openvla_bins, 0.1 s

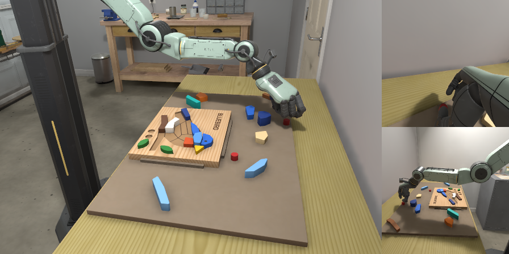R 335 -42 1029, 32 77 55, 51 36 -79, 19, tips 22 30 129, 23 83 130, 8 53 89, -13 48 79. Base. Camera 509, -4 -88 -47

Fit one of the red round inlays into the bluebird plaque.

129 132 130 128 128 128 41 128 128 128 128 127 128 128 128 128 128 128 128 128 128 128
